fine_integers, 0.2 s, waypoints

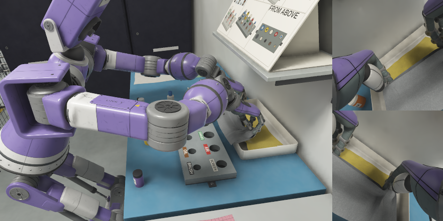R 663 -84 65, 8 0 -100, 100 2 8, 0, tips 9 63 118, 22 55 124, 4 75 124, -13 65 122. L 679 76 65, 9 -1 -100, -99 11 -9, 0, tips 7 -46 121, 19 -47 125, 4 -61 124, -12 -51 122. Base. Camera 338 -757 597, 5 85 -52, 99 -11 -8
66346,-8443,6513,21552,22021,923,0,936,6255,11801,2180,5491,12373,384,7534,12435,-1268,6504,12180,67897,7586,6512,-20543,22948,-1032,0,740,-4646,12051,1934,-4726,12451,393,-6131,12353,-1230,-5054,12192,0,0,0

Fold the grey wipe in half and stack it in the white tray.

67479,-8449,6164,21533,22004,964,0,1805,7458,11168,2067,4550,11958,389,7152,12400,-1271,6538,12184,68999,7607,6162,-20537,22915,-1066,0,1685,-5946,11511,1937,-3384,11852,393,-6079,12335,-1230,-5048,12193,-1,8,0
